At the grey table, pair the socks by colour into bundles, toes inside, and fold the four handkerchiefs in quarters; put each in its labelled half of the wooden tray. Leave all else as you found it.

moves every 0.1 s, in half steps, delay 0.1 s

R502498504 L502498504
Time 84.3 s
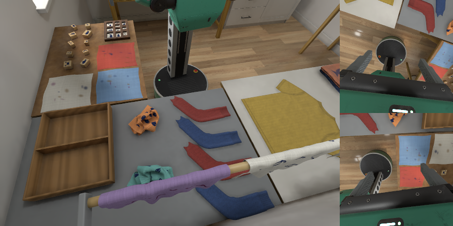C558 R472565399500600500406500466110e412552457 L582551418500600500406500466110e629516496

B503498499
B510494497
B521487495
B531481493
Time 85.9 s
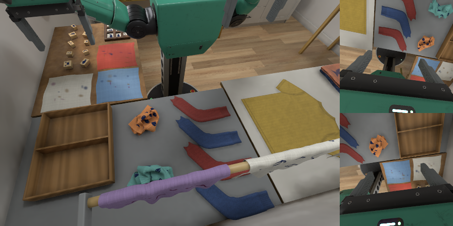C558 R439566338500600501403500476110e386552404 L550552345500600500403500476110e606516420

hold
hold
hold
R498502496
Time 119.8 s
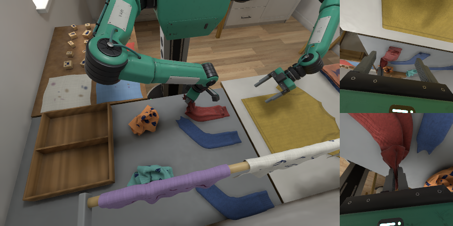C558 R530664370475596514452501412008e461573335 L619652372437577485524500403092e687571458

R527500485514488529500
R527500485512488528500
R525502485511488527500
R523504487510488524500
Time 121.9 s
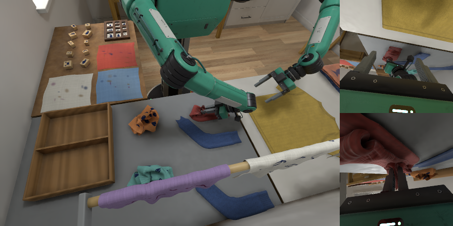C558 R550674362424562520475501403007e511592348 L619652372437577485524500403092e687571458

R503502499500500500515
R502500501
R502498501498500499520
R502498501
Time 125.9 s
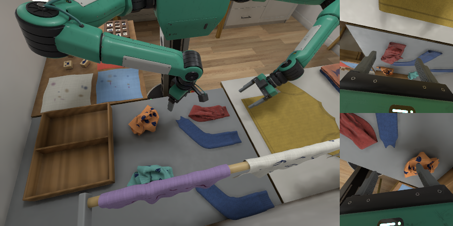C558 R513639349490599509437500423090e429557343 L599659368439578486523501403092e684572439

R423490481495508494504e417502547 L448524491499498497500
R422492480495506494500e420504552 L450526492501500496500e476516443
R423490478495506494503 L454526493501500496503e475528449
R424490480496508495500 L458526493501500496500
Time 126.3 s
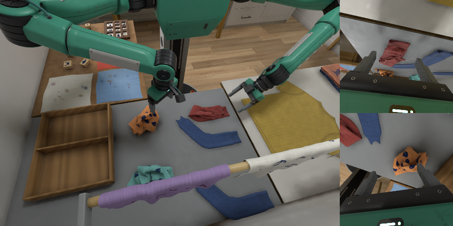C558 R496637344496600504432500426094e409557354 L587665365441580486524500403092e679574425

R427492479495508497500 L462526496501500496500
R435494482497506498500 L469524496
R445496484497504498500 L478522497499500497500
R459496486 L488518499
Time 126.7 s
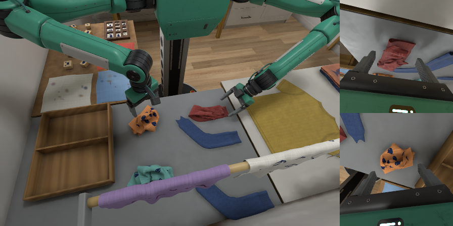C558 R480635338500600502428501430097e393560366 L579671363443581487524501403095e674577415

R470498491499500502503 L494516501
R476498493e489496512 L499514502
R477498494 L499512502
R482498495 L498510503
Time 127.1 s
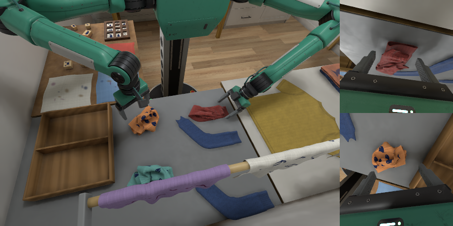C558 R473635335500600500428500431100e388561372 L577675363444582487524500403095e672579412

R483498496 L498510503
R488498496 L501508503
R494498498 L501506503
hold
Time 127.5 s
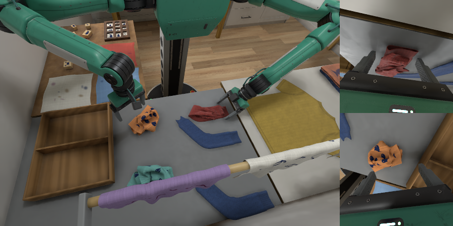C558 R468635334500600501428500431100e386562375 L576678363444582487524500403095e672580411

hold
hold
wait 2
R503498502 L502498501
R505498503
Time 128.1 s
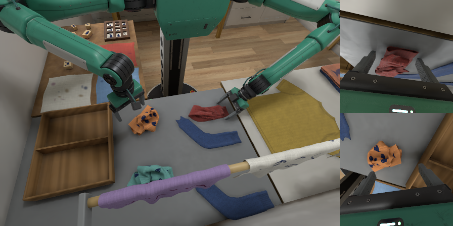C558 R468635333500600500428500431100e386562375 L577678363444582487524500403095e671580411

hold
L501500503
hold
hold
L494498501500500500497
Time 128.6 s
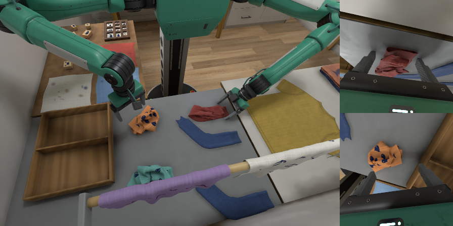C558 R469635334500600500428500431100e386562374 L577678363444582486524500403095e672580411

L488498499500500500489e495510494
L490500500e497514498
hold
L501500503
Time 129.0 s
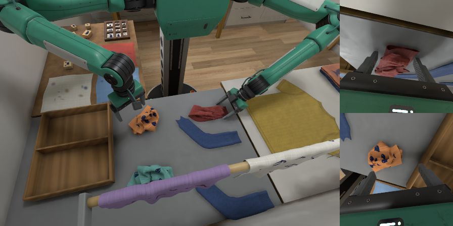C558 R469635334500600500428500431100e386562374 L575679363444582487524500403084e671582411

hold
hold
L499500502500500500490
R502498501
L501498503
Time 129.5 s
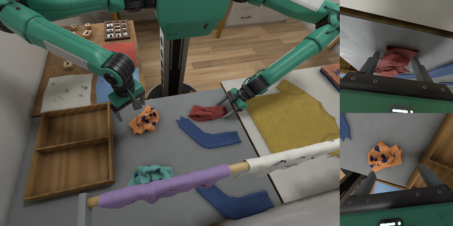C558 R469635334500600500428500431100e386562374 L575679362444582486524500403074e671582411

hold
L501500503500500500489
L499500502
hold
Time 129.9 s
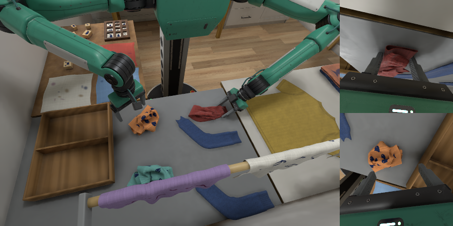C558 R469635334500600500428500431100e387562374 L575679363444582486524500403063e671582411

hold
L499500502500500500490
hold
L499498504
hold
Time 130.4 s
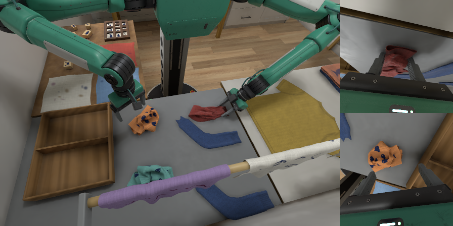C558 R469635333500600500428500431100e387562374 L575679362444582486524500403053e671582411

hold
hold
L499498502500500500490
hold
hold
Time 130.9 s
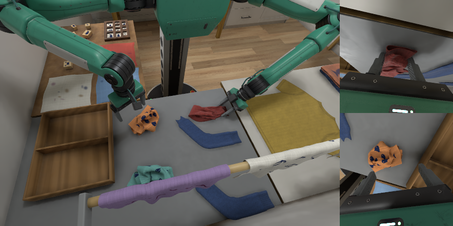C558 R469635333500600500428500431100e387562374 L575678363444582487524500403047e671582411

L502500501500500500497
hold
hold
hold
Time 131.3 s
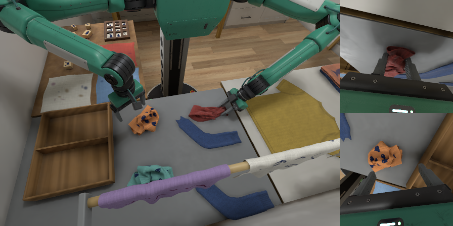C558 R469635334500600500428500431100e387562374 L575679363444582487524500403040e671582411

L501498503500500500490
L501498503500500500490
hold
hold
L499498502500500500490
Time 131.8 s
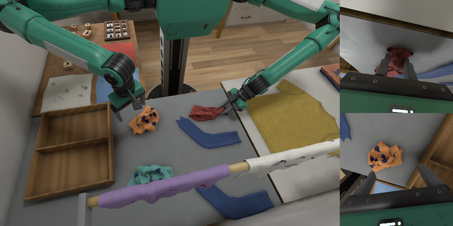C558 R469635333500600500428500431100e387562374 L575679363444582487524500403030e671582411

hold
hold
hold
L501500503500500500490
hold
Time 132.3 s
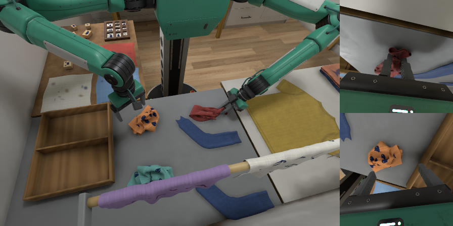C558 R469635333500600500428500431100e387562374 L575678363444582487524500403012e671582411

hold
L499498502
L499498502500500500494
L501498503500500500494
L501500503
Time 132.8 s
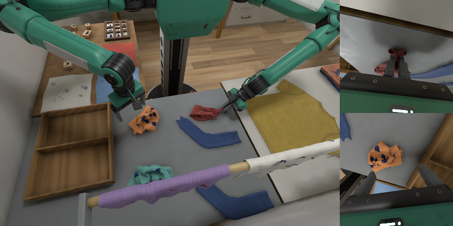C558 R469635333500600500428500431100e387562374 L575678363444582487524501403008e671582411

hold
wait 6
L499482502501500491500
L496468502504500481500
L493464500505500475500
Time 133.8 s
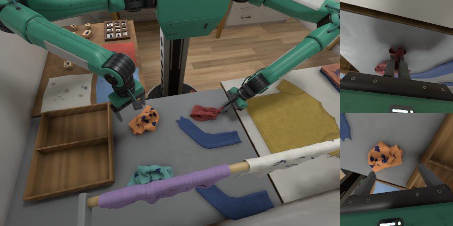C558 R469635333499600500428500431100e387562374 L575677363446583487524501403008e671581410

L491466499506500473500e467454453
L489468498506500470500
L484468499507500468500
L481468496507500468500
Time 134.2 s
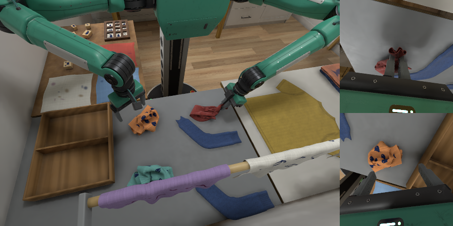C558 R469635333499600500428500431100e387562374 L573670362465593492524500403008e664571400

L478470497507500468500
L478478497505500467500
L476486496507500466500e412468437
L476494496508500467500e405474440
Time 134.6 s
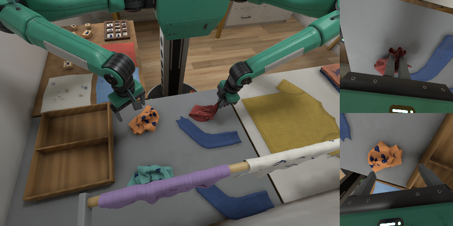C558 R469635333499600500428500431100e387562374 L569664361489599497524500403008e650562387

L475498497508500467500
L475498497507500466500
L475498497508500464500
L473500496508500467500
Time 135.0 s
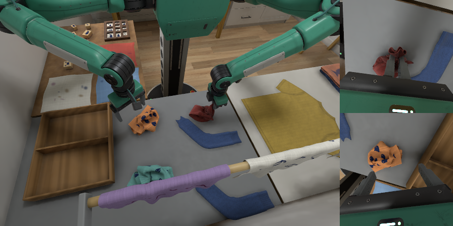C558 R469635333500600500428500431100e387562374 L563663359518598505524500403008e630557375

L473500496507500468500
L476500496507500468500
L478504497506502470500
L478512497505502472500
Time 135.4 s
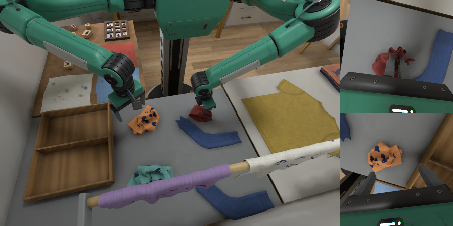C558 R469635333500600500428500431100e387562374 L557664357542590511524501403008e609559367

L478520497505500475500
L478524497505500475500e431554491
Re502502497 L481524499504500476500e447562495
L490516500502500487500e470540498
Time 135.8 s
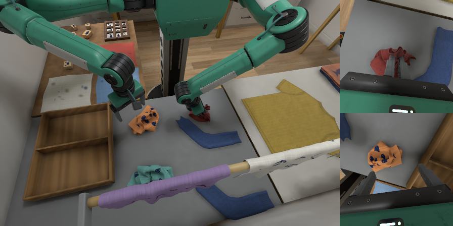C558 R469635333500600500428500431100e387562374 L552667356558580515524501403008e592566364

Le493514500
hold
hold
hold
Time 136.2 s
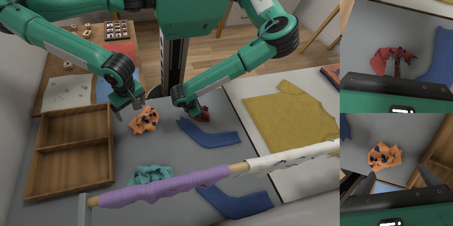C558 R469635333500600500428500431100e387562374 L551670356562577516524500403008e588571364

hold
L494502501501500491500e483528500
Re501498498 L488506499504500483500e472548502
L488506499505500482500e466544503
L490504500504500483500
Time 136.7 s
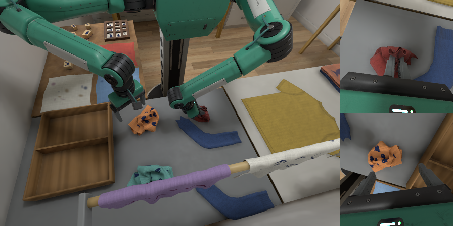C558 R469635334500600501428500431100e387562374 L550670356566574517524500403008e585576364

L492504502502500487500
L493502500500500493508
L494502501499500497500
L496500502501502498516
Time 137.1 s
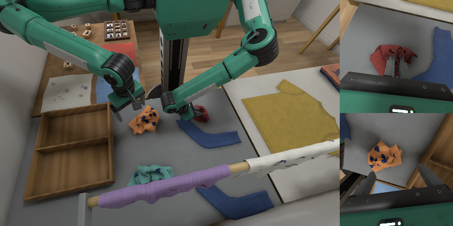C558 R469635333500600501428500431100e387562374 L547672355574565519524500403010e578581365

L497500501
L497500501499500502522
hold
L497496501500500500528
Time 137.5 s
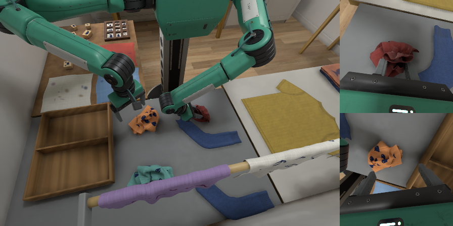C558 R469635333500600500428500431100e387562374 L546672355574564519524501403046e577582365

L493494500
L493490500500500500514
L493484500499500502500
L493478500498500506504
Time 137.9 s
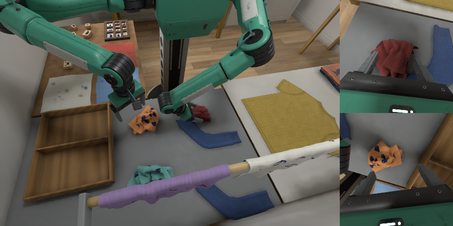C558 R469635333500600500428500431100e387562374 L545671354574564519524501403083e576581365

L491466499497502515500
L492454497494502523500
L495446497494502527500
L497446498495504528500
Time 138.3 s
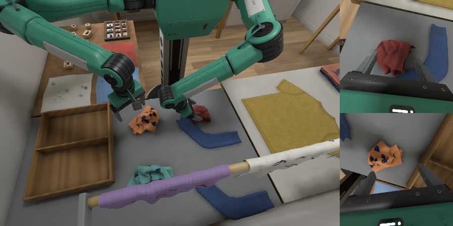C558 R469635333500600501428500431100e387562374 L542664353567572516522500403087e581574364

L502450497495506528500
L508454496495508525500
L516456494496512527500
L526458491498518528500
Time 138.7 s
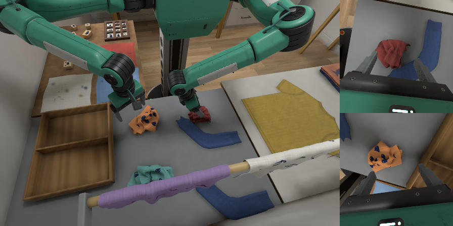C558 R469635333500600501428500431100e387562374 L542653352551585509518500402087e595564365

L536458491498522528500
L541458489498524528496
L545462487500526524500
L550466488502530521495
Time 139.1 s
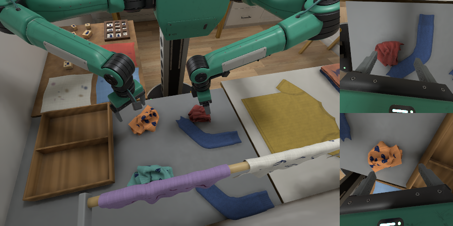C558 R469635333500600501428500431100e387562374 L549644350532595501501500400086e615557369

L550472488502530518500
L550480488503530514500
L551488489503528507500
L550494491501528503495e545494526
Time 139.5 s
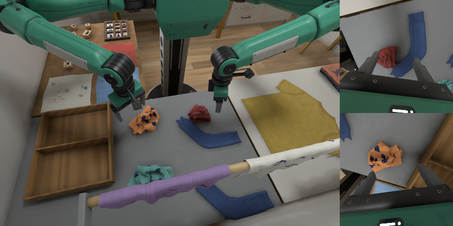C558 R469635333500600500428500431100e387562374 L560638347518598496478500402081e633555377

L552498492500528500500
L554500491500528500497
L560500490500530500500
L563498490500530500496
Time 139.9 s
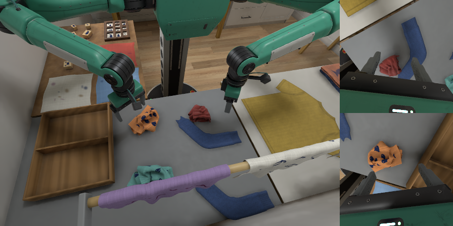C558 R469635333500600501428500431100e387562374 L571637345515599493457500410073e644554384

L564498491500532500500
L566498492500532500496
L571498493498532499500
L573500492498534499495e546498546
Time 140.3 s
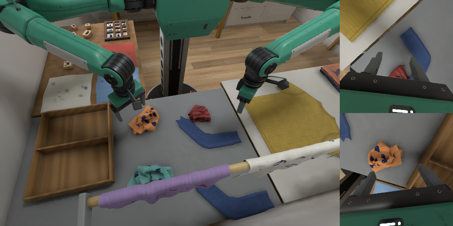C558 R469635333500600500428500431100e387562374 L586637343513599490436500423065e655555393

L575500493500536500500
L571498493500534500500
L546498497500520500500
L514498500
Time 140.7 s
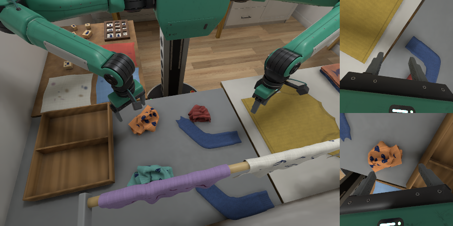C558 R469635334500600500428500431100e386562374 L602637341510599486418500442060e665555404

hold
hold
hold
hold
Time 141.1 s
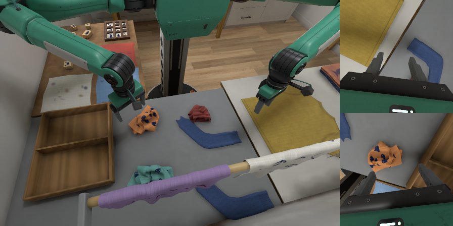C558 R469635333500600500428500431100e387562374 L603637341509599486417500444060e666556405

R520498506500512500500
R536498511500524500503
R544500511499528502500
R544500511499528502500e532486464
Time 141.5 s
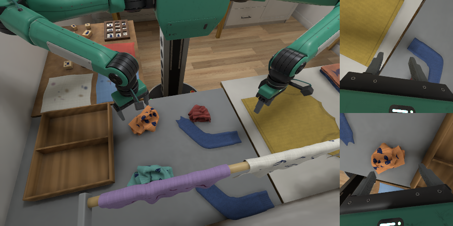C558 R473635334500600501422500437104e389562371 L603637341509599486417500444060e666556405

R541500511499528502500
R541500511499528502500
R541502511499528502500
R542502509498528499503
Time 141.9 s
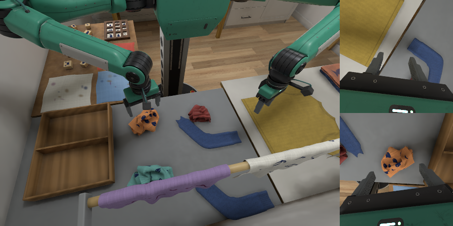C558 R482635337498600500410498456103e396559364 L603637341509599486417500444060e666556405

R542504509498528499500
R541504511499526502500
R541504511501526503500e543488466
R541504511501528503500e544492467
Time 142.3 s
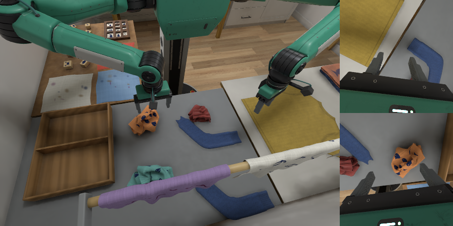C558 R491637339497600500403497476106e404559357 L603637341509599486417500444060e666555405

R541504511499528502500e543500469
R539506510499528502500e542502471
R539506510499528502500e544500472
R539506510499526502503e547498474
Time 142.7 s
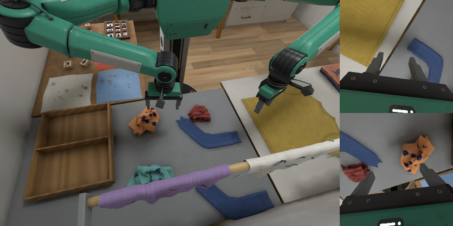C558 R500638341495600500400495498106e413557351 L603637341509599486417500444060e666555405

R539506510501526503500
R539506510501528503500
R539506510499528502500
R538508512500528500500
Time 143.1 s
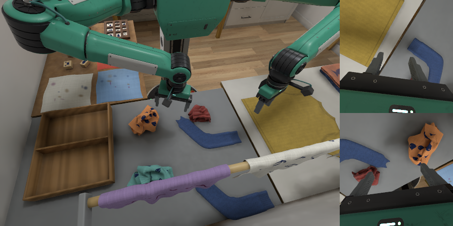C558 R508640343493600502402493516109e424557345 L603637341509599486417500444060e666556405

R538508512502526501500
R539508510501526503500
R539508510501528503500
R539510510502530501500
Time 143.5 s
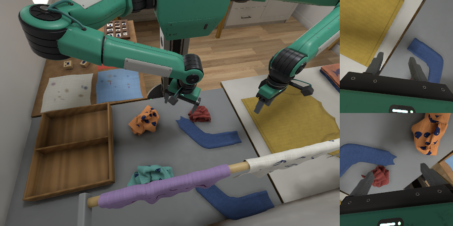C558 R518642345492600504408491539109e433558341 L603637341509599486417500444060e666556405

R543510512502530501500
R545512512501532503500e555506484
R547516513502534504500e556508485
R550518512503536502500
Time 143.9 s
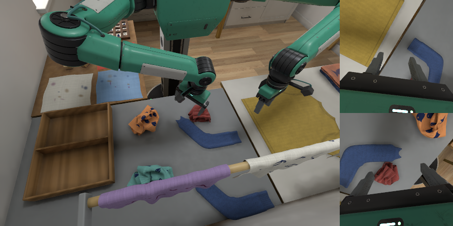C558 R526644347491599507419489557109e444560338 L603637341509599486417500444060e666555405

R548518511503536502500
R547518513503536502500
R546520515503534502500
R545522512503534502500
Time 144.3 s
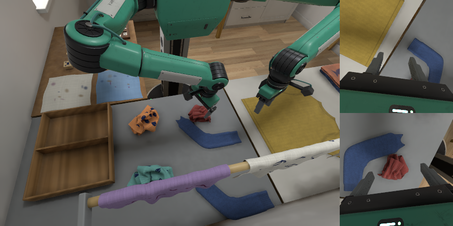C558 R539649350491599513441484579109e456564336 L604638341509599486417500444060e666556405

R542524509503532502500
R538524509504528501500
R532524510503526499500
R526526508502522501500
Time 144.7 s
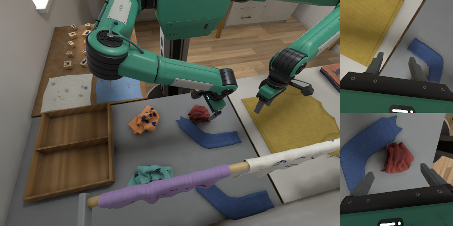C558 R549655353492598518462480590109e465569335 L604637341509599486417500444060e666555405

R522526508502516501500
R515526506501512498500e522516500 L499498502
R508526503501508498500
R502528501
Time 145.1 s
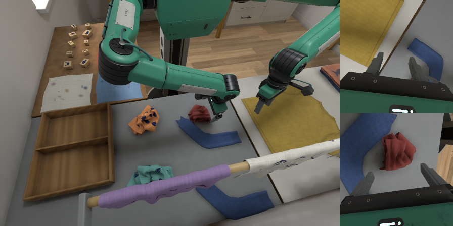C558 R554661354494598521475479594109e470573335 L604638341509599486417500444060e666556405

R499534502
R498538503
R499538502
R499536502
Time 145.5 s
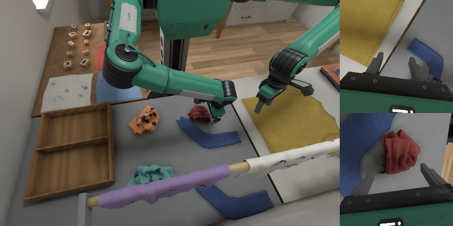C558 R554668354495598521477478595109e471577335 L604637341509599486417500444060e666556405

R496526502
R496516502
R497508508
R495502514498500499500
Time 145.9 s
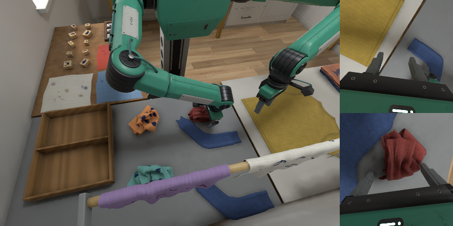C558 R554675354495598521477478595109e472582335 L604637341509599486417500444060e666556405

R495498518
R495498521497500501500
R494500520497500501500
R494500515497500498500
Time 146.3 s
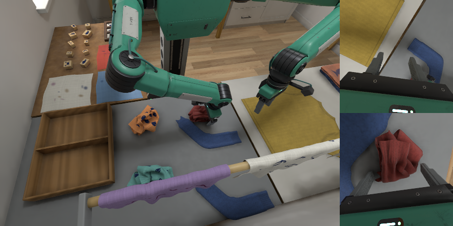C558 R554675358495598520476480595109e472581335 L604637341509599486417500444060e666556405

R496502509494500498500
R497504508491500499500
R497508508488500496500
R498510506483500496500
